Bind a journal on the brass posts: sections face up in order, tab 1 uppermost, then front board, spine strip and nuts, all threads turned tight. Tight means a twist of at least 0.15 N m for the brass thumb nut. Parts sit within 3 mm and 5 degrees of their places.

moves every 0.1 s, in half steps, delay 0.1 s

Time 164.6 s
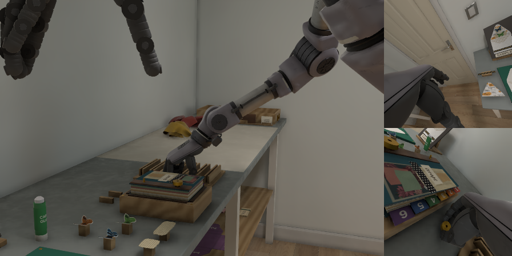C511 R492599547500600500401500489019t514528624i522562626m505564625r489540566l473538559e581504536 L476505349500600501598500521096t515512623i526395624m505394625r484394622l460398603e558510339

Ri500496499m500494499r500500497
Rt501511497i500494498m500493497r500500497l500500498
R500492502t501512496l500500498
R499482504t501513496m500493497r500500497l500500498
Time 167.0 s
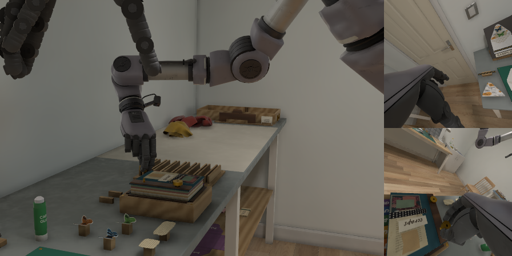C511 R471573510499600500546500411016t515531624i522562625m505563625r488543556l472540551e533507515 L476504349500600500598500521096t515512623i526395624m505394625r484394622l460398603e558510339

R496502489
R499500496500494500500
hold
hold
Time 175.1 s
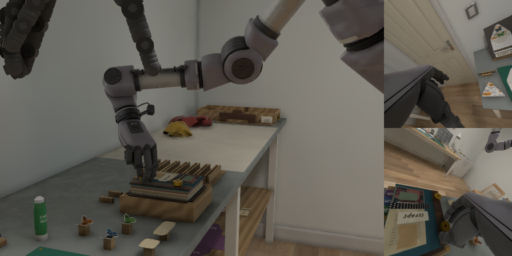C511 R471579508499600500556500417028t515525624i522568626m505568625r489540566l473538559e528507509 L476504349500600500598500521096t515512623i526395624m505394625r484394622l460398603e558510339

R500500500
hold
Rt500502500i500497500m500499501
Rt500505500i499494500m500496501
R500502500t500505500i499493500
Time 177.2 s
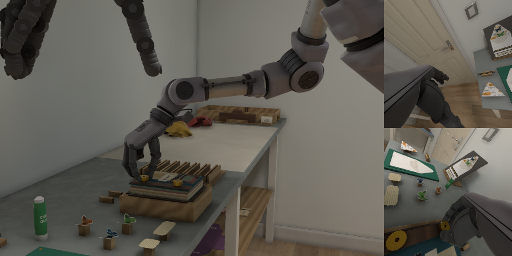C511 R470579508501600500409501460016t514528624i522560626m505558625r489540559l473538554e569513524 L476505349500600501598500521096t515512623i526395624m505394625r484394622l460398603e558510339

R500500500502612502500
R500500500502608502500
R500502500502608502500r500501498l500501499
R500500500504610501500
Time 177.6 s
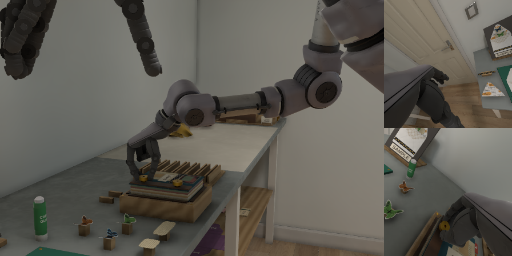C511 R470579509500600499407501538016t514528624i522560626m505558625r488541557l473539552e574521506 L476505349500600501598500521096t515512623i526395624m505394625r484394622l460398603e558510339

R500500500502610500500
R500500500502606500500
R500500500502608498500
R500500500502608498500
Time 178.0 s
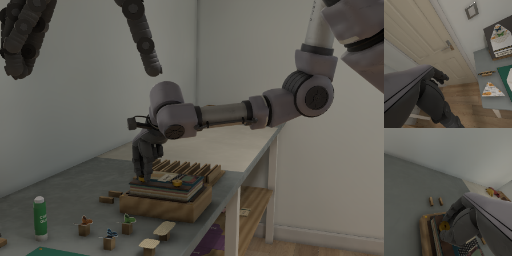C511 R470579509499600499453500588016t514528624i522560626m505557625r488542556l472540552e564525489 L476505349500600501598500521096t515512623i526395624m505394625r484394622l460398603e558510339

R500500500502610498500
R500500500502604498500
R500500500500586498500
R500498500500558498500t505516496m500495497r500501500l500501499
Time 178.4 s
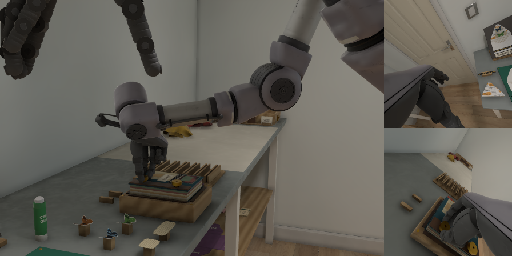C511 R471579509499600500529500596016t514528624i522560626m505557625r488542556l472540551e545521482 L476505349500600500598500521096t515512623i526395624m505394625r484394622l460398603e558510339

R500498500500532498500
hold
hold
R498500502500496500500t502512497i499493498m500496498
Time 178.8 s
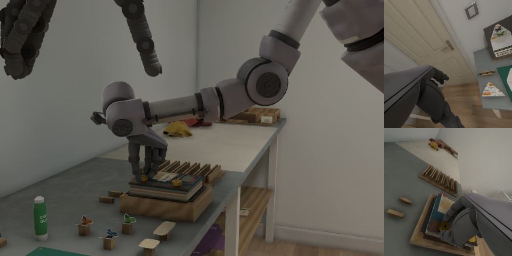C511 R471579508500600500554500584016t515528625i522560626m505557625r488543556l472541551e537518482 L476505349500600501598500521096t515512623i526395624m505394625r484394622l460398603e558510339

R498500502500492500500t501504499i500498499m500499499
R498498502500480500500t500499500i500501500m500501500
R498498502500462500500
R498498502500432500500t500499500i500501500m500501500
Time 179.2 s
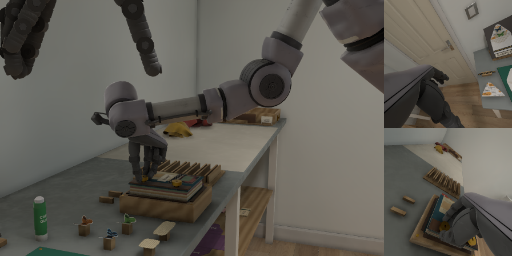C511 R471579509500600500548500588018t515527625i522561626m505558625r488543556l472541551e539519482 L476505349500600501598500521096t515512623i526395624m505394625r484394622l460398603e558510339

R498498502500406500500m500501500
R500498500500394500500t500497500i500503500m500503500
R498496500502392500500t500495500i501507500m500509500r500499503l500499503
R498498500502390500500m500510500r500498506l500499504
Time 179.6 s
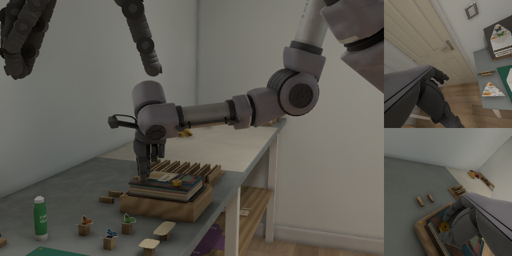C511 R470578509501600500478500598023t515524625i522563626m505561625r488543556l472541551e555523484 L476504349500600501598500521096t515512623i526395624m505394625r484394622l460398603e558510339

R500500500500392500500t500499499i500504499m500506500r500497507l500499504
R500500500498392502500t500502499r500498506l500499504
R498500498498390502500t500503500r500499505l500499504
R500500498498392500500t500503500l500499504
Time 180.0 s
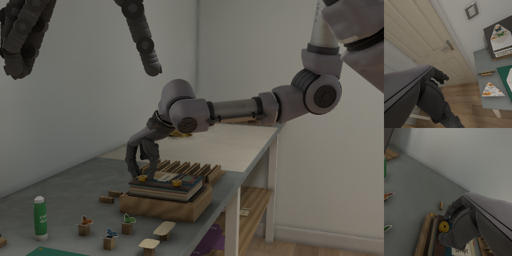C511 R470578509500600501415500553031t515523624i522568625m505569625r489540563l473539556e571524497 L476505349500600501598500521096t515512623i526395624m505394625r484394622l460398603e558510339

R500500498498390500500l500499503
R500500500498392500500
R500500500498394500500l500499501
R500500498498390498500
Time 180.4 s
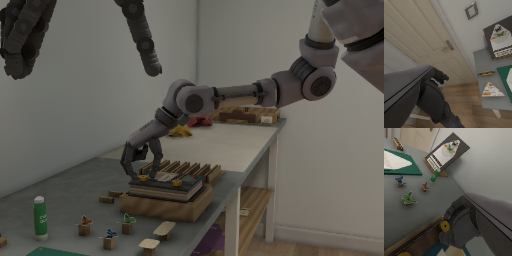C511 R470578508500600502401500485029t515525624i522568625m505568625r489540566l473538559e574518516 L476505349500600501598500521096t515512623i526395624m505394625r484394622l460398603e558510339

R500500498496390497500
R500498498496390497500
R500496500496392497500
R502498500496390497500
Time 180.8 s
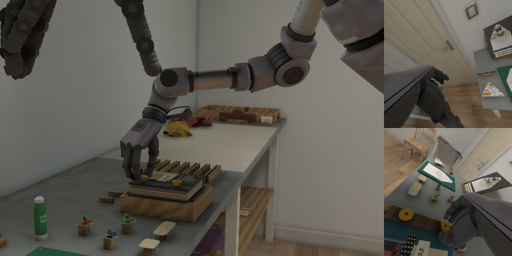C511 R470578508499600502450501413029t515525624i522568625m505568625r489540566l473537560e561510527 L476505349500600501598500521096t515512623i526395624m505394625r484394622l460398603e558510339

R502498498498390498500
R502500498499392496500
R502500498499396494500
R500498498499414496500
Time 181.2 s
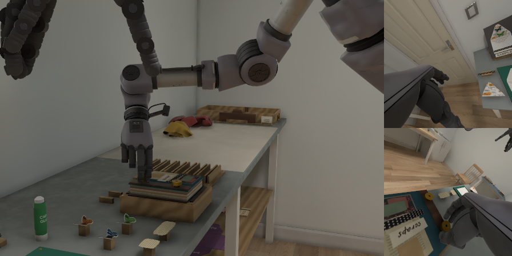C511 R471579508498600501527501404029t515525624i522568625m505568625r489540566l473537560e539509518 L476505349500600500598500521096t515512623i526395624m505394625r484394622l460398603e558510339

R503498496501442496500
R504500499503470496500
hold
R500498500500498498500
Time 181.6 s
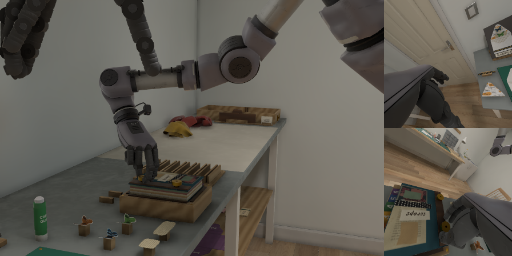C511 R471579508499600500560501420029t515525624i522568625m505568625r489540566l473537560e527507507 L476505349500600501598500521096t515512623i526395624m505394625r484394622l460398603e558510339

hold
hold
R500502500i500499500m500499500
R500504500500502500500t500504500i500496500m500496500
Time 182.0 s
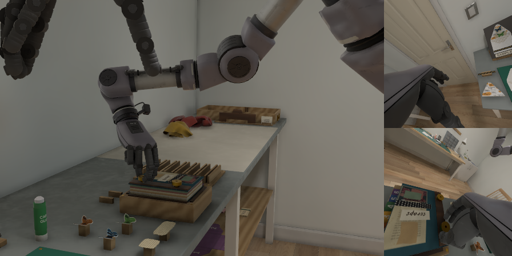C511 R471579508500600500560500420029t515525624i522568625m505568625r489540566l473537560e526507507 L476505349500600501598500521096t515512623i526395624m505394625r484394622l460398603e558510339

hold
R502500500500504500500i500496500m500496500
R500500500500506500500t500499500i500496500m500496500
R500500500500510500500i500496500m500496500
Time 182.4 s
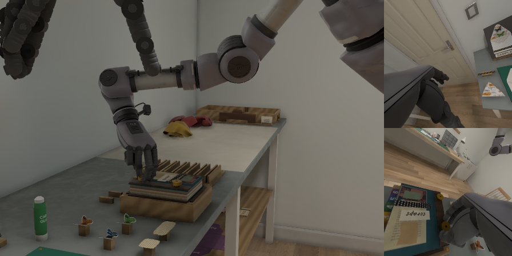C511 R471579508500600501558501419022t515527624i522564625m505564625r489540566l473537560e527507507 L476504349500600501598500521096t515512623i526395624m505394625r484394622l460398603e558510339

R500500498500522500500i500496500m500496500
R500500500500540500500i500495500m500495500
R500502502500568500500i500501500m500495500
R498500502500594502500t500502500i500499500m500499500
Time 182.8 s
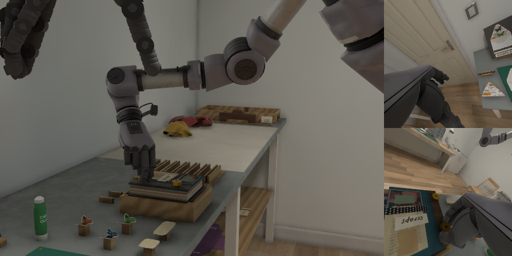C511 R471579508500600501538501408020t515525624i522561626m505560626r489540566l473537560e531508511 L476504349500600501598500521096t515512623i526395624m505394625r484394622l460398603e558510339

R498500502500604502500t501507499i500496499m500498499r500500499l500500499
R500500502500608502500t501513497i499493498m500495497r500500497l500500497
R498500502500608502500t501514496i499492497m500492496
R498500502499608504500r500500497
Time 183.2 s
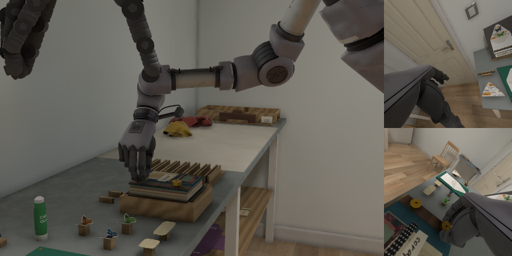C511 R470579508501600502473502404018t515528624i522560626m505561626r489540565l473538559e551510524 L476505349500600501598500521096t515512623i526395624m505394625r484394622l460398603e558510339

R498500502499610504500t501514497i499492498m500491497r500500497l500500498
R497498504499610504500l500500498
R497498504499610504500r500500497l500500498
R499500504502608502500r500501497l500500498
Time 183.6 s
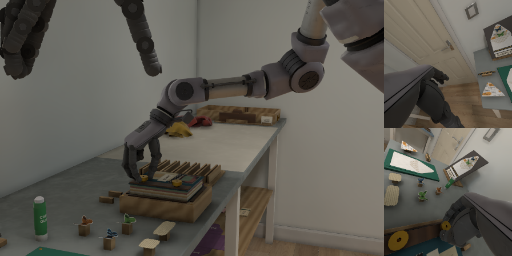C511 R470579508501600500408501461017t515528624i522560626m505560626r489540561l473538555e569513524 L476504349500600501598500521096t515512623i526395624m505394625r484394622l460398603e558510339

R499500504502608502500
R499500504502608500500m500491496r500501498l500501498
R501500504502608500500
R501500504504606501500r500501498l500501498
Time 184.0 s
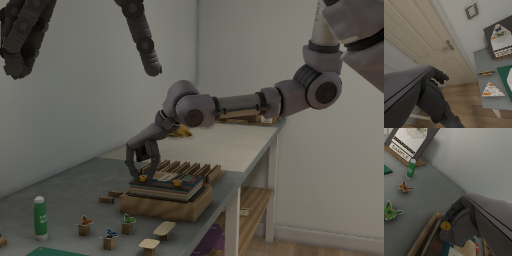C511 R470579508501600499408501539017t515528624i522560626m505560626r488541558l473538553e574522506 L476504349500600501598500521096t515512623i526395624m505394625r484394622l460398603e558510339

R501500504504606501500
R502500502502610500500
R502500502502610500500m500492496r500501499l500501499
R502500502500606500500
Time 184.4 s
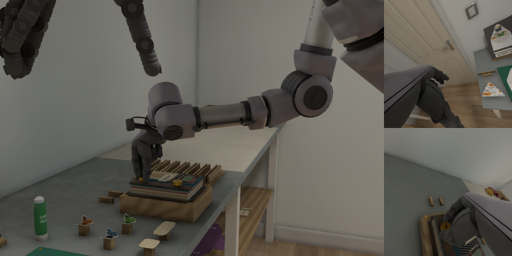C511 R470579509500600500464500593017t515528625i522559626m505560626r488542556l473539552e564525489 L476504349500600500598500521096t515512623i526395624m505394625r484394622l460398603e558510339

R504500501500606500500
R504500501500604498500
R502498500500584498500
R502498500500556498500
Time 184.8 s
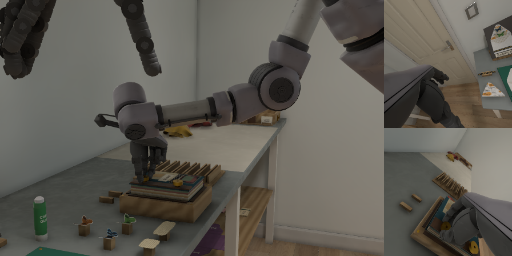C511 R470579509500600500538500593017t514528624i522559626m505560626r488543555l472540551e544520482 L476504349499600501598500521096t515512623i526395624m505394625r484394622l460398603e558510339

R502500500500530500500t502512497i500494498m500493497l500501500
R500500500t502510497i500495498m500494497
hold
hold
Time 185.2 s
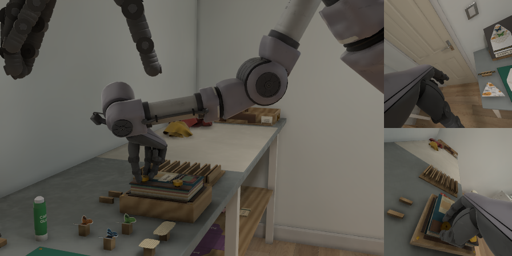C511 R471579509499600500555500584017t515528624i522559626m505560626r488543555l472540551e537518482 L476505349500600501598500521096t515512623i526395624m505394625r484394622l460398603e558510339

R500498500500496500500t501508498i500496499m500496498
R500498500500492500500t500503500i500499500m500499500
R500498500500480500500t500499500i500501500m500501500
R498498500500462500500
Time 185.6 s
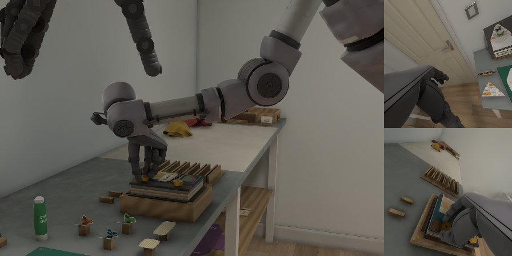C511 R471579509500600500551500586019t515527624i522560626m505561626r488543555l472540551e538518482 L476505349500600501598500521096t515512623i526395624m505394625r484394622l460398603e558510339

R498498500500432500500t500499500i500501500m500501500
R500498500500406500500i500501500m500501500
R500498500500394500500t500497500i500503500m500503500
R498498500502390500500t500496500i501507500m500507500r500499503l500499502
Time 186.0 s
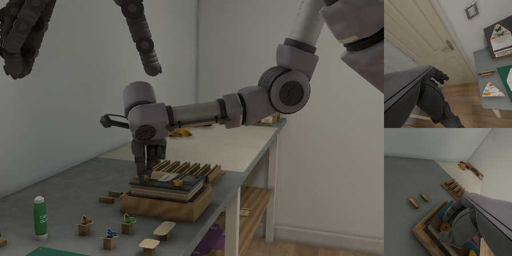C511 R470579509500600500498500600022t515525625i522562626m505562626r488543555l472540551e550522483 L476504349500600501598500521096t515512623i526395624m505394625r484394622l460398603e558510339

R498498500502392500500t500497500r500499505l500499504
R500500500500392500500t500499500r500499506l500499504
R500500500498390502500t500502500r500499505l500499505
R498498498498390502500t500503500r500499505l500499504
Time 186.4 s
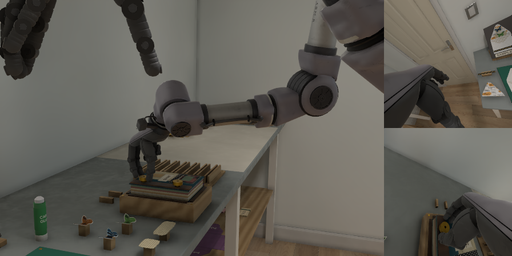C511 R470579509501600501434500575031t515522625i522568626m505568626r488542560l472539554e568524492 L476505349500600501598500521096t515512623i526395624m505394625r484394622l460398603e558510339

R498498498498390500500r500499504
R498500498498394500500r500499503l500499502
R500500498498392502500
R500498500498390500500
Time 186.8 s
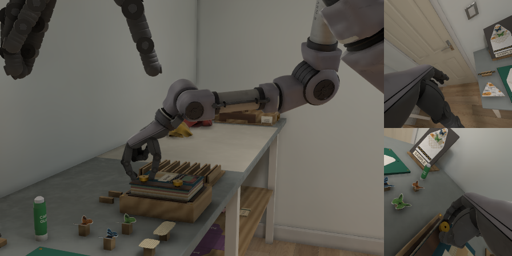C511 R470579508501600502400501505029t515525625i522568626m505569626r489540565l473538558e574520511 L476505349500600501598500521096t515512623i526395624m505394625r484394622l460398603e558510339

R500498500498390500500
R498498498496390499500
R500498498496390497500
R500496500496390497500
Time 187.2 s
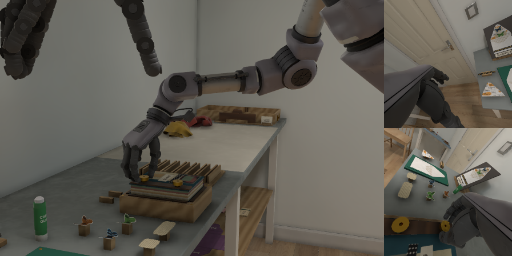C511 R470579508500600502435501424029t515525625i522569626m505569626r489540566l473538559e565511526 L476505349500600501598500521096t515512623i526395624m505394625r484394622l460398603e558510339

R500496498496392497500
R500498498498392498500
R500500498498390498500
R502500498499394496500
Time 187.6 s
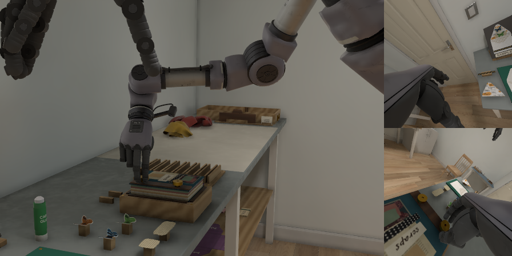C511 R470579508499600501498501400029t515525625i522569626m505569626r489540566l473538559e545509521 L476505349500600501598500521096t515512623i526395624m505394625r484394622l460398603e558510339

R502498498499416496500
R501498496501440496500
R502500498502470498500
R502500500500490498500
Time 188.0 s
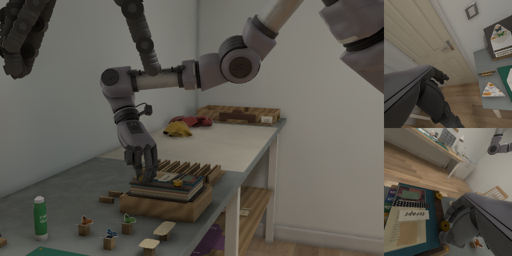C511 R471579508499600500559501419029t515525625i522569626m505569626r489540566l473538559e528507508 L476504349500600500598500521096t515512623i526395624m505394625r484394622l460398603e558510339

hold
R498498500
hold
hold
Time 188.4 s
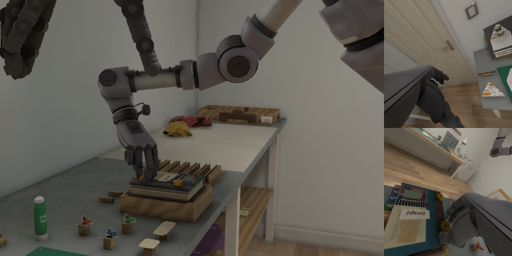C511 R471579508500600500560500420029t515525625i522569626m505569626r489540566l473538559e526506507 L476505349500600501598500521096t515512623i526395624m505394625r484394622l460398603e558510339

R500502500t500504500i500495500m500495500
R500502500500502500500t500506500i499493500m500494500
Rm500493500
R500500500500504500500t500500499i499493499m500493499
R500500500500506500500i500498499m500493499
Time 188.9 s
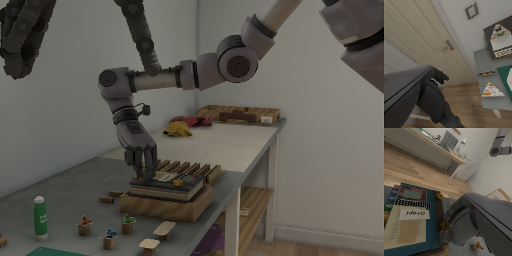C511 R471579508500600500560500420020t515528625i522563626m505563626r489540566l473538559e526506507 L476505349500600501598500521096t515512623i526395624m505394625r484394622l460398603e558510339

R500500500500510500500m500494499
R500500500500522500500t501504499i500497499m500499499
R500500502500540500500t501510499i500495499m500498499r500500499l500500499
R500500502502568502500t501514498i499493499m500497498r500500497l500500497
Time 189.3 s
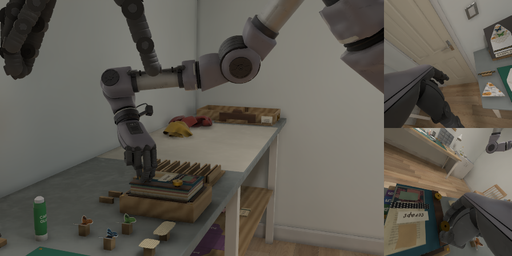C511 R471579507500600500552500415019t515526624i522562625m505558626r489540566l473538559e528507509 L476504349500600501598500521096t515512623i526395624m505394625r484394622l460398603e558510339

R498500502502594502500t502514497i499493498m500495498
R500502500498606502500t502514496i499491497m500494497r500500497
R500502500498608502500r500500497l500500498
R500500500498610502500l500500498
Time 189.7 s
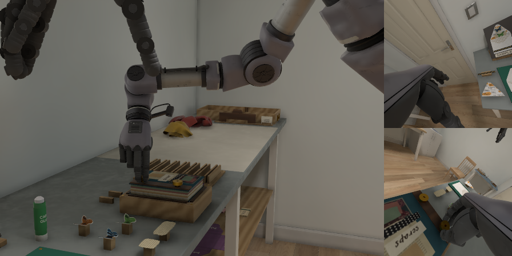C511 R470579508500600502503502400016t514529624i522562626m505559625r489540563l473538556e545509521 L476505349500600501598500521096t515512623i526395624m505394625r484394622l460398603e558510339

R500500500500610502500t503514496r500500497l500500498
R498502500500610502500r500501497l500501498
R498502500499608504500
R500500500499608504500r500501498l500501498
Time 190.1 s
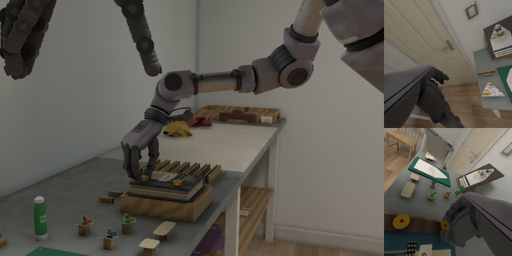C511 R470579508502600501423502436016t514529624i522561625m505558625r489540559l473538554e565512526 L476505349500600501598500521096t515512623i526395624m505394625r484394622l460398603e558510339

R500500500502608502500
R498500500502608502500r500501498l500501498
R498500500502608502500
R498500500502610502500
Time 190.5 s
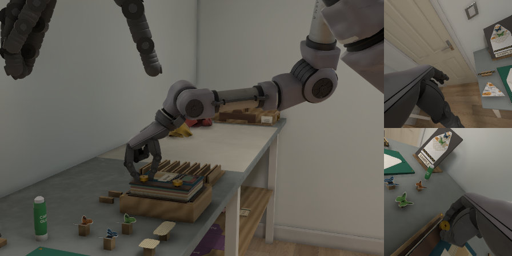C511 R470579509501600500400501508016t514529624i522561625m505558625r488541557l473539552e574520511 L476505349500600501598500521096t515512623i526395624m505394625r484394622l460398603e558510339

R498500500504610501500
R500500500504608501500
R500500500502608500500
R500500500502610500500
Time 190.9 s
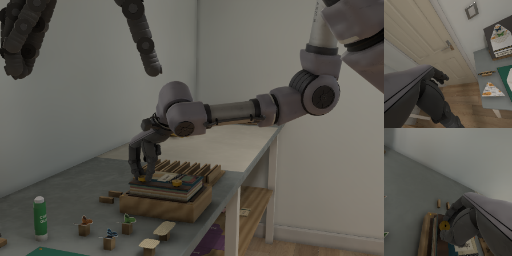C511 R470579509500600500437500577016t514529624i522561625m505558625r488542556l472540551e568524493 L476505349500600501598500521096t515512623i526395624m505394625r484394622l460398603e558510339

R500500500502610498500
R500500500502610498500
R500498500502604498500
R500498500502584498500
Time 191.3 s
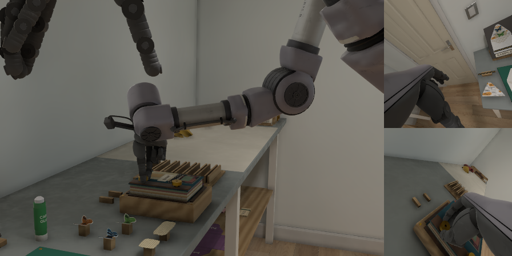C511 R471579509499600500511500599016t514528624i522561625m505558625r488542556l472540551e550522483 L476505349500600500598500521096t515512623i526395624m505394625r484394622l460398603e558510339

R500498502500558498500
R500498502500530498500
hold
hold
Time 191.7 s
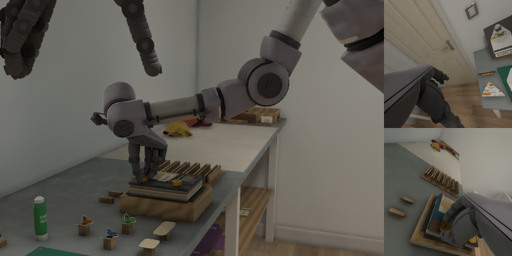C511 R471579508500600500554500584016t514528624i522561625m505558625r488542556l472540551e538518482 L476505349500600501598500521096t515512623i526395624m505394625r484394622l460398603e558510339

R500498502500498500500t503511497i499494498m500497499r500501500
R500498502500492500500t501504499i500498499m500499499
R498498502500478500500t500499500i500501500m500501500r500499500
R498498502500462500500r500499500
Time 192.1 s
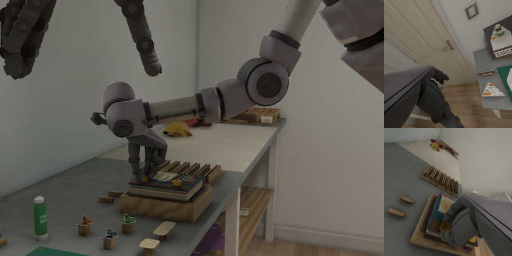C511 R471579508500600500552500585017t514528624i522561625m505558625r488543556l472540551e538518482 L476505349500600501598500521096t515512623i526395624m505394625r484394622l460398603e558510339

R498498502500434500500t500499500i500501500m500501500
R498498500500408500500i500501500m500501500
R500498500500394500500t500498500i500503500m500503500
R498498500500392500500t500496500i501506500m500508500r500499503l500499502
